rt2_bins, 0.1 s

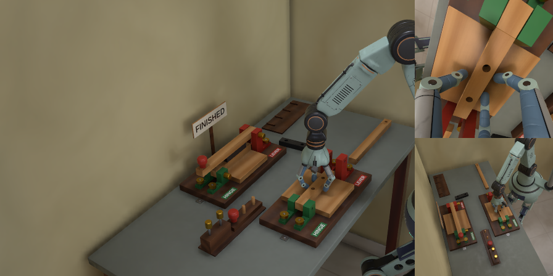R 354 -25 75, 1 3 -100, 79 -61 -1, 49, tips 0 -41 147, 24 15 145, -23 16 145. Base. Camera 517 1391 1150, 11 -85 -52, -99 -7 -9

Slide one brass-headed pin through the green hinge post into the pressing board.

0 128 128 130 128 128 128 159 128 130 128 128 128 128 128 128 128 128 128 128
